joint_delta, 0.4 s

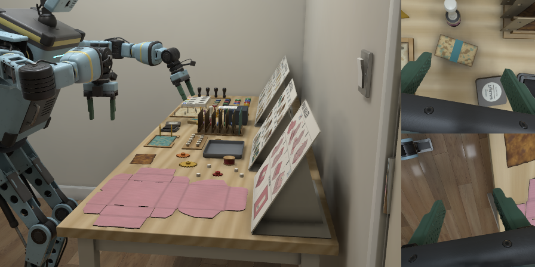R joints 105 51 -76 131 88 -99 -12, 381 -202 168, 0 0 -100, 100 0 0, 66. L joints 106 71 -85 91 81 -62 10, 583 467 135, 42 -5 -91, -21 -98 -4, 96. Torso joints 413. Base. Camera 957 -1857 533, -13 96 -24, 99 13 0

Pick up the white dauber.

R500500500501501500503500 L450430509336499580521500 B500500500
